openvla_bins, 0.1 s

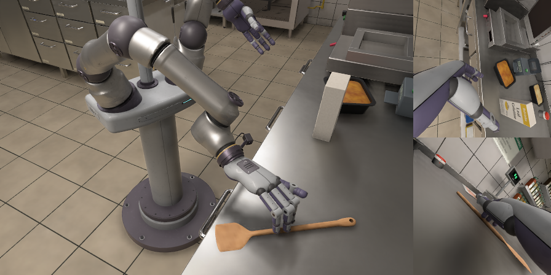R 145 179 661, 29 94 19, 52 1 -85, 0, tips 71 105 88, 27 98 126, 6 103 133, -16 97 127. L 179 -318 942, 50 78 -37, -47 -11 -88, 106, tips 17 12 136, 28 -115 137, 5 -116 138, -18 -116 134. Camera 549, -2 -78 -63

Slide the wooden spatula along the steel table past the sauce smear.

131 125 132 128 128 128 0 128 128 128 128 128 128 128 128 128 128 128 128 128 128 128 128 128 128 255 128 128 128 128 128 128 128 128 128 128 128 128
